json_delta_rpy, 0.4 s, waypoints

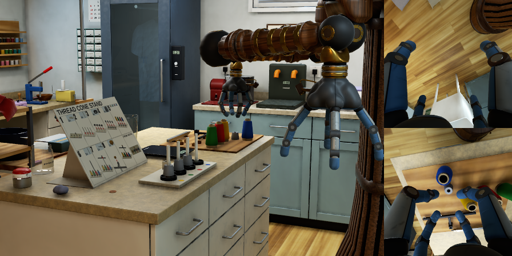R 516 -551 999, 0 0 -100, 92 40 0, 66, tips 0 -43 179, 42 0 179, 0 42 179, -42 0 179. L 150 746 1099, 0 0 -100, 0 -100 0, 195, tips 0 110 179, 110 0 179, 0 -110 179, -110 0 179. Base. Camera 248 2052 1376, 18 -97 -17, -98 -18 0

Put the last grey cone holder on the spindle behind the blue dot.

{"right": {"position": {"x": 2.0, "y": -6.2, "z": -3.2}, "grip": 0.35, "thumb": {"thumb_x": 0.0, "thumb_y": -0.8, "thumb_z": 0.0}, "index": {"index_x": 1.4, "index_y": 0.0, "index_z": 0.0}, "middle": {"middle_x": 0.0, "middle_y": 1.4, "middle_z": 0.0}, "ring": {"ring_x": -1.4, "ring_y": 0.0, "ring_z": 0.0}}, "left": {"position": {"x": 0.2, "y": -0.2, "z": 0.1}}, "base": {"forward": -0.1, "left": -0.1, "turn_left": 0.0}}
